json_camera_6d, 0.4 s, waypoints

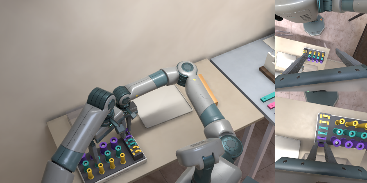R -62 194 1760, 4 68 73, -88 36 -29, 27. L -101 203 1261, 4 67 74, -65 58 -49, 128. Base. Camera 1550, -4 -68 -74
{"right": {"position": [-0.062, 0.194, 1.760], "rotation": [0.466, 0.639, -0.612, -0.884, 0.365, -0.292], "gripper": 0.027}, "left": {"position": [-0.101, 0.203, 1.261], "rotation": [0.759, 0.459, -0.461, -0.650, 0.578, -0.493], "gripper": 0.128}, "base": [0.000, 0.000, 0.000]}

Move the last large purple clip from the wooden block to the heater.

{"right": {"position": [-0.060, 0.213, 1.781], "rotation": [0.466, 0.639, -0.612, -0.884, 0.365, -0.292], "gripper": 0.000}, "left": {"position": [-0.102, 0.203, 1.262], "rotation": [0.759, 0.459, -0.461, -0.650, 0.578, -0.494], "gripper": 0.128}, "base": [0.000, 0.000, 0.000]}
